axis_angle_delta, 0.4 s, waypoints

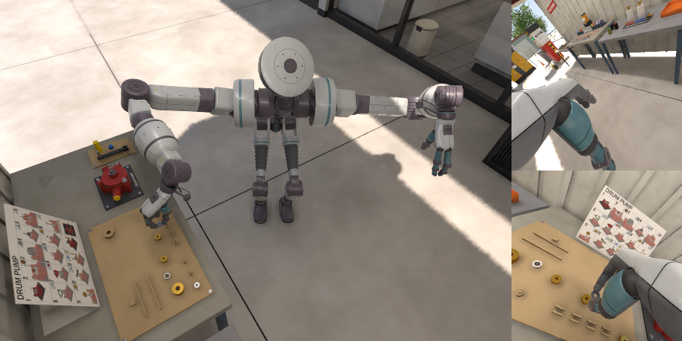R 689 -531 108, 3 -2 -100, 46 -89 3, 6, tips 22 40 153, 24 77 154, 9 55 81. L 508 568 259, 0 0 -100, -100 0 0, 119, tips 21 14 152, 30 -130 154, 6 -130 154. Base. Camera 1401 -158 1230, -66 1 -75, 2 100 0

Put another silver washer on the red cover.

right position: -11.5 -8.9 3.2; rotation: -0.03 0.09 -1.00 6.6; gripper: 0.0; thumb: 0.0 0.5 -0.1; index: 0.0 -0.4 -0.1; middle: 0.0 -0.1 0.0
left position: 0.0 0.0 0.0; rotation: 0.91 0.40 0.11 0.1
base: 0.0 0.0 0.0
